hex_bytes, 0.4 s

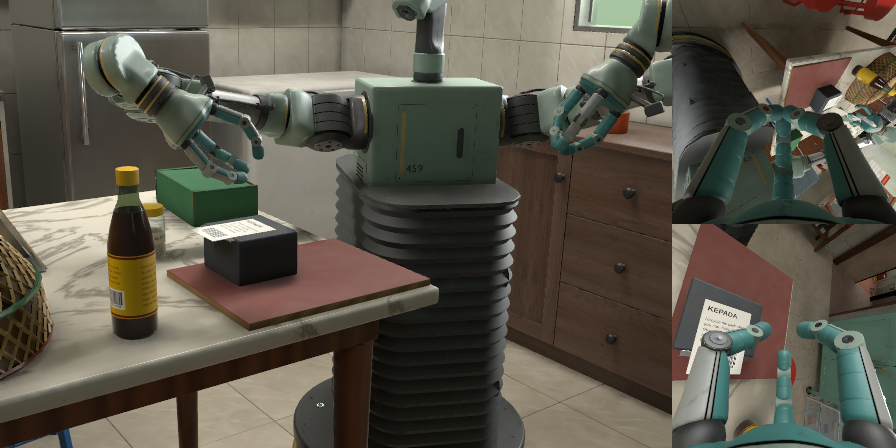R -134 252 1204, 78 62 9, 34 -30 -89, 34, tips 0 -25 147, 22 12 146, -22 13 147. L 369 223 1274, -59 80 -11, -23 -30 -92, 0, tips 0 7 146, 7 -4 147, -7 -5 147. Base. Camera 453, 1 27 96, 100 -2 0

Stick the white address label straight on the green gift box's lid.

6F17747117B38ECB3AC3A800800800800800800800800800800800800800800800FFF800800800800800800800800800800800800
